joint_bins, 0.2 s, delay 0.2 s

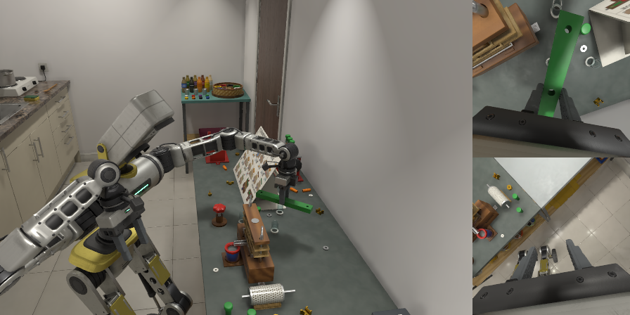R joints 135 72 -84 128 -62 109 -118, 295 -270 333, 29 0 -96, 0 -100 0, 57. L joints 103 49 -98 71 -83 95 13, 530 351 174, 0 0 -100, 14 99 0, 32. Torso joints 357. Base. Camera 775 -803 911, -33 84 -43, 93 37 2

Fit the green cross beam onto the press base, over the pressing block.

128 128 128 128 128 128 128 133 133 115 133 126 132 136 110 59 128 128 128 128
